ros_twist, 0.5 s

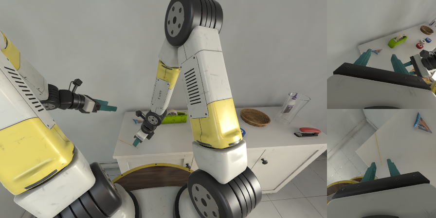R 468 109 59, 24 41 -88, 86 -51 -1, 40. L 553 245 246, 61 -55 -57, -68 -74 0, 70. Camera -31 11 626, 82 -7 -57, -8 -100 1

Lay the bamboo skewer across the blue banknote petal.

right_twist: {linear: {x: -0.001, y: 0.004, z: -0.002}, angular: {x: -0.02, y: 0.00, z: 0.01}}
right_gripper: {position: 0.040}
left_twist: {linear: {x: -0.019, y: 0.050, z: 0.007}, angular: {x: -0.01, y: 0.00, z: 0.09}}
left_gripper: {position: 0.070}
